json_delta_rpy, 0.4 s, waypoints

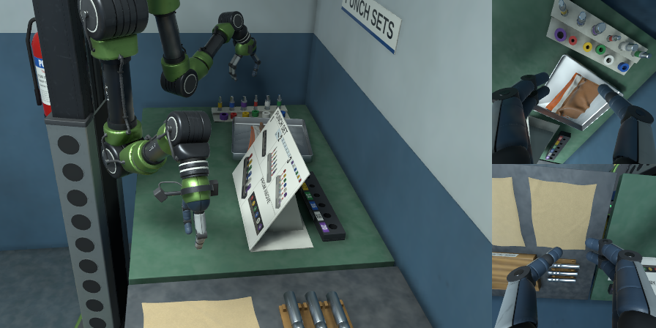R 306 -478 1098, 0 0 -100, -37 93 0, 34, tips 0 -26 146, 12 25 147, -12 25 147. L 322 609 1047, 0 0 -100, 83 56 -1, 74, tips 0 46 146, 12 -45 147, -12 -45 147. Base. Camera 453 -1310 1798, -5 85 -52, 100 8 4

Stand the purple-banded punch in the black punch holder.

{"right": {"position": {"x": 0.1, "y": 0.0, "z": 0.0}, "thumb": {"thumb_x": 0.0, "thumb_y": -0.2, "thumb_z": 0.3}, "index": {"index_x": 0.0, "index_y": 0.3, "index_z": 0.2}, "middle": {"middle_x": 0.0, "middle_y": 0.3, "middle_z": 0.2}}, "left": {"position": {"x": -2.7, "y": 32.6, "z": -18.7}, "rotation": {"roll": 0.2, "pitch": -0.4, "yaw": 2.0}, "grip": 0.34, "thumb": {"thumb_x": 0.0, "thumb_y": -14.3, "thumb_z": -0.5}, "index": {"index_x": 0.0, "index_y": 14.5, "index_z": -0.5}, "middle": {"middle_x": 0.0, "middle_y": 14.1, "middle_z": -0.5}}, "base": {"forward": -0.1, "left": 0.1, "turn_left": 0.0}}
